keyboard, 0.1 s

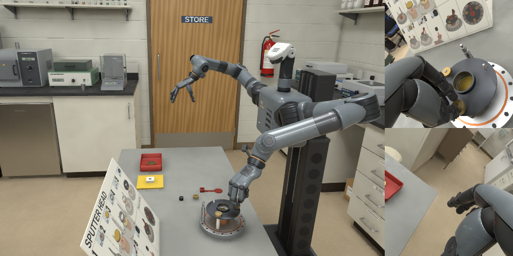R -47 391 1618, -1 100 1, -99 0 -10, 96, tips 17 -13 122, 29 106 123, 6 107 125, -18 107 121. L 171 579 894, -1 100 0, 76 1 65, 6, tips 17 -36 124, 25 -58 125, 6 -58 125, -13 -40 67. Base. Camera 681, 1 33 95, 100 -2 0

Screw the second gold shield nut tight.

L> q9 x1
